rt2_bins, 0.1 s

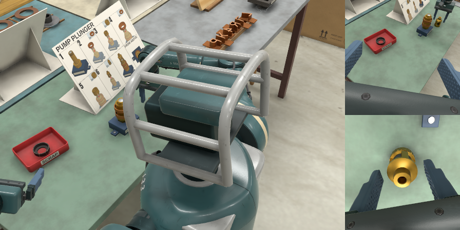R 486 -458 54, 0 1 -100, 98 18 0, 60. L 388 181 375, 49 -77 -40, -87 -48 -15, 110. Base. Camera -194 427 1027, 40 -61 -69, -84 -54 -1

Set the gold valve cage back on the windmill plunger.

0 128 128 120 128 128 128 115 128 128 128 128 128 128 0 128 128 128
